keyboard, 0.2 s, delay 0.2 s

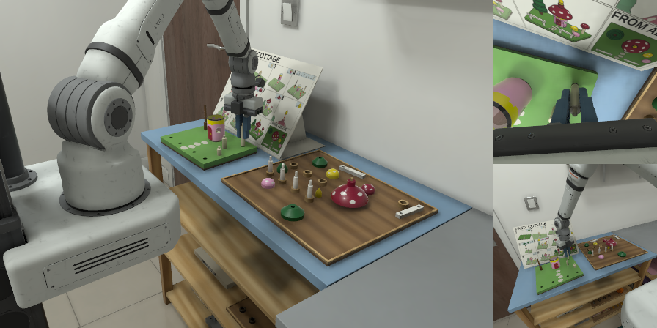R -7 478 1192, 0 100 0, 85 0 -53, 13. Base. Camera 1342, 0 44 90, 100 -1 0

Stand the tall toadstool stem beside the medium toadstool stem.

> f7 w1 x12
